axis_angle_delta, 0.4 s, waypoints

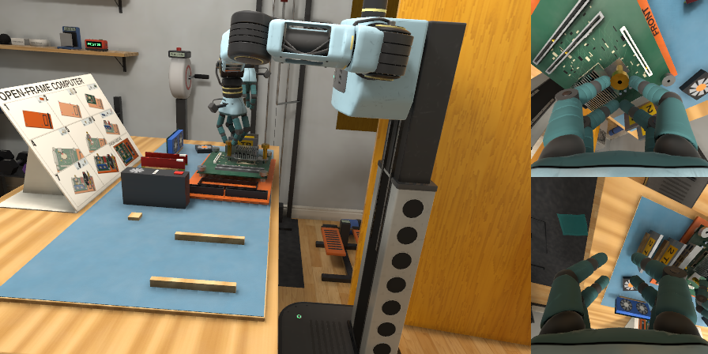R 399 -323 169, 0 1 -100, -34 94 1, 30, tips 19 -23 131, 19 23 131, -19 23 131, -19 -23 131. L 409 -81 101, -6 -6 -100, 77 -64 0, 22, tips 19 19 131, 19 -19 131, -19 -8 128, -19 8 127. Base. Camera 289 1030 396, 1 -94 -35, -100 -4 6

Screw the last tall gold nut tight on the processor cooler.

right position: 0.0 0.1 0.0; rotation: 0.36 -0.93 0.07 0.5; thumb: 0.0 0.0 0.0; index: 0.0 0.0 -0.1; middle: 0.0 0.0 0.0; ring: 0.0 0.0 0.0
left position: -0.1 0.1 0.0; rotation: 0.00 0.01 -1.00 4.8; gripper: 2.7; thumb: 0.0 0.2 0.0; index: 0.0 -0.2 0.0; middle: 0.0 -0.6 0.1; ring: 0.0 0.6 0.1
base: 0.0 0.0 -0.1
